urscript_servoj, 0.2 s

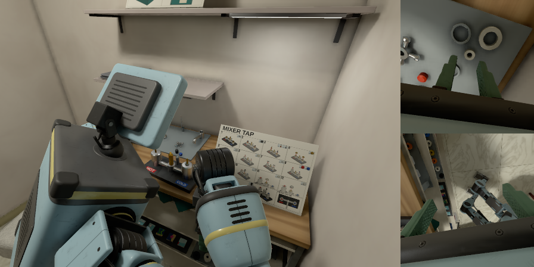R joints 156 72 -82 135 -52 110 -59, 299 -301 218, 0 0 -100, -77 -63 0, 110. L joints 132 71 -98 60 -88 93 -66, 504 646 58, 0 0 -100, 82 58 0, 34. Torso joints 336. Base. Camera 99 -544 687, 48 72 -51, 83 -55 1
servoj([2.7210, 1.2585, -1.4259, 2.3517, -0.9094, 1.9165, -1.0284]) # right
rq_move(0) # right
servoj([2.3075, 1.2432, -1.7119, 1.0522, -1.5333, 1.6288, -1.1510]) # left
rq_move(177) # left
set_torso([0.336])
set_base([0.000, 0.000, 0.0000])

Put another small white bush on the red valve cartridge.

servoj([2.3049, 1.2384, -1.7115, 1.0368, -1.5363, 1.6217, -1.1483]) # left
set_base([0.000, 0.000, 0.0001])
